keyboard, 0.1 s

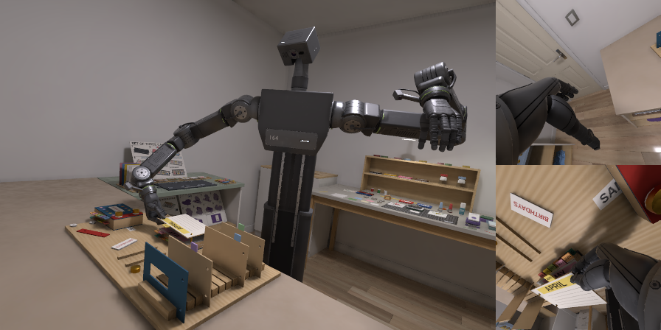R -272 328 890, 81 14 -57, -8 99 14, 0, tips 12 35 104, 20 43 106, 5 44 104, -9 36 47, -18 35 43. L 428 -19 610, 0 100 0, 29 0 96, 81, tips 13 10 103, 18 -89 104, 3 -90 105, -11 -90 102, -24 -88 86. Base. Camera 400, 1 12 99, 99 -10 0

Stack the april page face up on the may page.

R> d1 f1 q1
